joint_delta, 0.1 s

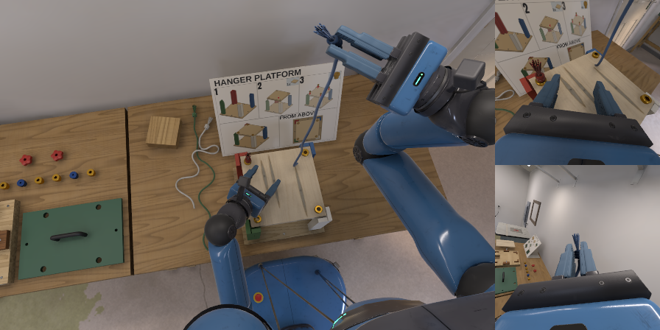R joints -8 61 141 47 -95 163, 451 3 1585, 55 81 17, 64 -55 53, 14. L joints 2 -17 142 40 -77 143, 434 86 1069, 63 -61 -47, -70 -72 0, 64. Torso joints 717. Base. Camera 175 172 1940, 33 -5 -94, -16 -99 -1

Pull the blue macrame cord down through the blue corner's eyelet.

R501500500501501500497 L421514483443535551500 B500500500
